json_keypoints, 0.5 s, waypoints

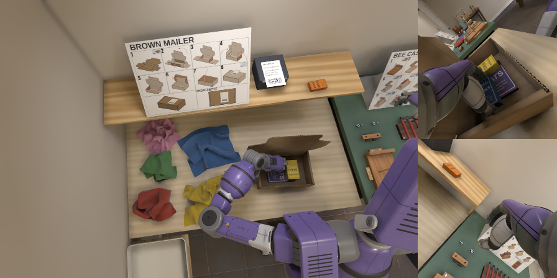R 479 -305 350, 9 -8 -99, 99 13 7, 44, tips 15 17 124, 21 76 125, 4 76 126, -13 76 122. L 384 144 42, 8 -7 -99, 8 100 -6, 75, tips 15 -3 125, 21 -93 126, 4 -93 125, -12 -93 122. Base. Camera 173 461 1216, 32 -3 -95, -13 -99 -1
{"right": {"points": [468.6, -295.4, 468.8, 447.1, -308.9, 347.2, 510.6, -300.3, 352.0], "thumb": [15.3, 17.1, 124.3], "index": [20.9, 76.3, 125.3], "middle": [4.2, 76.3, 125.6], "ring": [-13.0, 76.3, 121.7]}, "left": {"points": [375.2, 151.7, 161.8, 387.9, 191.2, 39.6, 380.7, 96.5, 45.2], "thumb": [15.3, -2.9, 124.5], "index": [20.9, -92.9, 125.9], "middle": [4.0, -93.1, 125.1], "ring": [-12.3, -93.1, 121.6]}, "base": [0.0, 0.0, 0.000]}

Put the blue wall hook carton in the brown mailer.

{"right": {"points": [468.5, -295.2, 468.5, 446.8, -308.7, 346.8, 510.6, -300.0, 351.6], "thumb": [15.4, 17.6, 124.3], "index": [21.0, 76.7, 125.4], "middle": [4.2, 76.2, 125.6]}, "left": {"points": [375.0, 151.7, 152.2, 388.1, 191.9, 30.0, 380.9, 96.0, 35.6], "thumb": [15.3, -1.6, 124.5], "index": [21.0, -94.0, 125.6], "middle": [4.2, -94.2, 125.1], "ring": [-12.4, -94.3, 121.6]}, "base": [0.0, 0.1, 0.000]}
